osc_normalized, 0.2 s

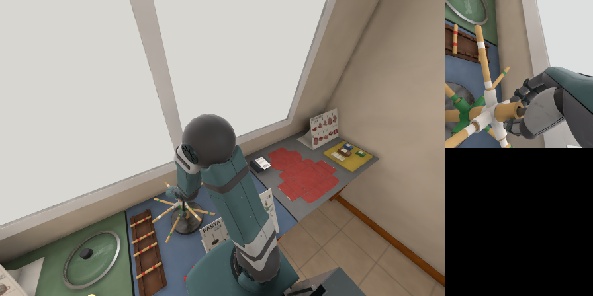R 471 136 265, 25 -25 -93, 72 70 0, 23, tips 14 26 124, 24 65 125, 6 64 125. Base. Camera 14 133 966, 65 -35 -67, -48 -88 0

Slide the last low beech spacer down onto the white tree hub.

[0.000, 0.000, 0.000, 0.000, 0.000, 0.000, 0.38, -0.001, -0.040, 0.003, 0.001, 0.031, 0.001, 0.000, 0.032, 0.004, 0.000, 0.000, 0.000]
